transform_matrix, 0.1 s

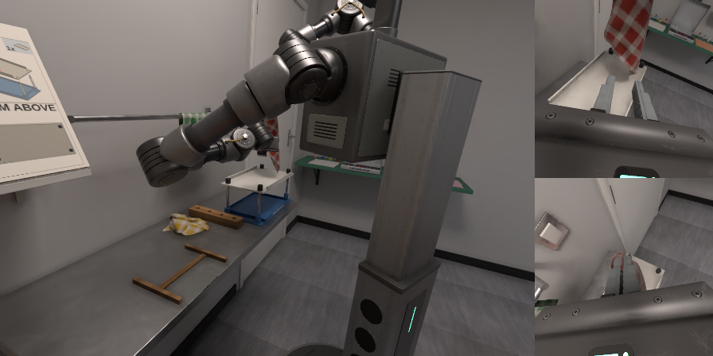R 592 -84 491, 66 -28 -70, -39 -92 0, 2. L 445 55 312, 69 -64 -34, -68 -73 0, 28. Base. Camera -382 667 487, 76 -58 -28, -59 -81 7
right matrix: 0.641 -0.391 0.661 0.592 -0.272 -0.921 -0.280 -0.084 0.718 -0.001 -0.696 0.491; gripper: 0.002
left matrix: 0.252 -0.682 0.686 0.445 -0.231 -0.731 -0.642 0.055 0.940 0.003 -0.342 0.312; gripper: 0.028
base: 0.000 0.000 0.000

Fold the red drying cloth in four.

right gripper: 0.003
left matrix: 0.252 -0.683 0.686 0.445 -0.231 -0.731 -0.642 0.055 0.940 0.003 -0.342 0.312
